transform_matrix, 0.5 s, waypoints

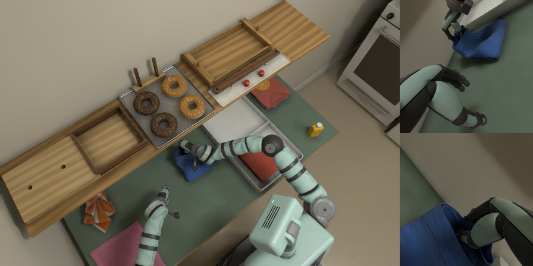R 721 7 95, 33 7 -94, 92 19 34, 0, tips 14 35 103, 18 48 105, 4 47 105. L 559 217 117, 1 1 -100, -77 64 0, 55, tips 13 -5 105, 18 -73 105, 3 -73 105. Base. Camera 187 306 1473, 36 -27 -89, -62 -79 -1
right matrix: -0.204 0.921 0.333 0.721 0.979 0.191 0.074 0.007 0.004 0.341 -0.940 0.095; gripper: 0.000; thumb: 0.014 0.035 0.103; index: 0.018 0.048 0.105; middle: 0.004 0.047 0.105
left matrix: -0.643 -0.765 0.009 0.559 -0.765 0.644 0.005 0.217 -0.010 -0.003 -1.000 0.117; gripper: 0.055; thumb: 0.013 -0.005 0.105; index: 0.018 -0.073 0.105; middle: 0.003 -0.073 0.105
base: 0.000 0.000 0.000

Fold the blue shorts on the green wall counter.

right matrix: -0.206 0.910 0.360 0.747 0.979 0.193 0.072 0.007 -0.004 0.367 -0.930 0.046; thumb: 0.015 0.049 0.097; index: 0.017 0.035 0.100; middle: 0.004 0.041 0.102
left matrix: -0.644 -0.765 0.011 0.559 -0.765 0.644 0.003 0.217 -0.009 -0.006 -1.000 0.116
